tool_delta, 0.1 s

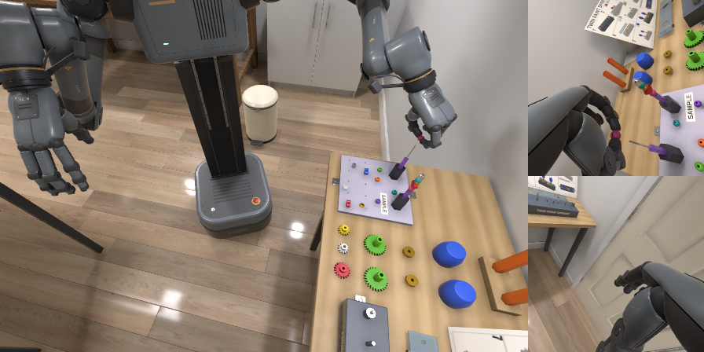R -356 361 299, 0 100 0, 21 0 -98, 96, tips 17 -13 122, 29 106 124, 6 107 125, -18 107 121. L 390 465 440, 27 96 4, -44 9 89, 1, tips 16 -33 107, 25 -57 109, 6 -44 64, -13 -42 57. Base. Camera 639, -2 81 58, 100 2 0

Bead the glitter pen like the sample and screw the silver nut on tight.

R500500500 L501500504500500500499t501496498i499504498m500500500r500501500 B500500500
